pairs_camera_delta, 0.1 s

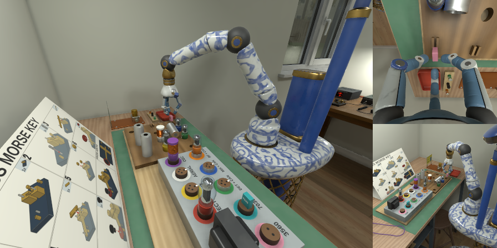R -87 -68 918, 0 90 44, -100 -3 6, 31, tips 0 -24 147, 20 11 147, -20 12 147. Base. Camera 434, 1 -90 -44

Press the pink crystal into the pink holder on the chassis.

position x=-1 y=+12 z=+6 rotation rx=-1.8 ry=+0.4 rz=-0.9 grip=-9 thumb thumb_x=+0 thumb_y=+5 thumb_z=+0 index index_x=-4 index_y=-2 index_z=+0 middle middle_x=+5 middle_y=-3 middle_z=+0 | base forward=+0 left=+0 turn_left=+0.0
